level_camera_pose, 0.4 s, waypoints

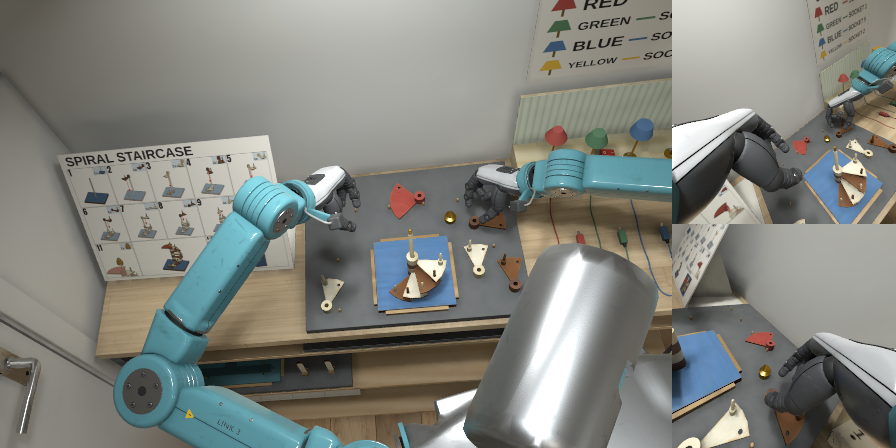R 126 1076 629, -36 91 -21, -50 0 87, 16, tips 15 25 124, 16 69 125, 7 43 74. L -99 875 522, 33 94 -6, -19 0 -98, 17, tips 15 -24 124, 15 -69 126, 6 -43 74. Base. Camera 1953, -12 86 49, 99 14 0
R531769407464591479450500587016t500500500i500500500m500500500 L475719380533594494481500402017t500500500i500500500m500500500 B500500500

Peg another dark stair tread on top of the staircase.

R532779407464591479450500587016i501500500m500501500
